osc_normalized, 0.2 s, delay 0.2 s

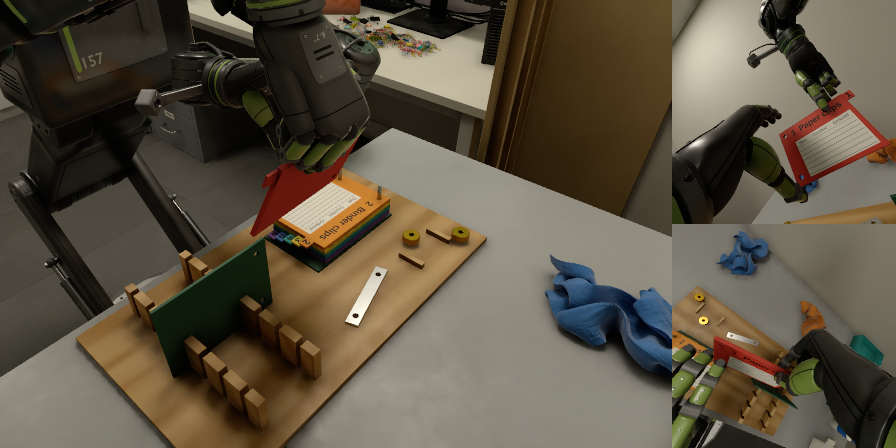R 571 -76 1051, -42 -1 -91, 91 0 -42, 0, tips 15 39 124, 17 54 126, 6 45 63, -10 42 56, -22 42 51. L 507 7 1023, 88 2 -47, -47 -10 -88, 96, tips 15 19 119, 21 -113 120, 4 -113 121, -13 -114 118, -28 -111 98. Base. Camera 870 -369 1314, -51 58 -64, 75 66 -1

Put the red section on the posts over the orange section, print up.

[0.000, 0.000, 0.000, 0.000, 0.000, 0.000, 1.00, 0.000, 0.000, 0.000, 0.000, 0.000, 0.000, 0.000, 0.000, 0.000, 0.000, 0.000, 0.000, 0.000, 0.000, 0.000, -0.005, -0.076, 0.003, 0.007, -0.034, 0.001, -1.00, 0.000, 0.000, 0.000, 0.000, 0.000, 0.000, 0.000, 0.000, 0.000, 0.000, 0.000, 0.000, 0.000, 0.000, 0.000, 0.000, 0.000, 0.000]
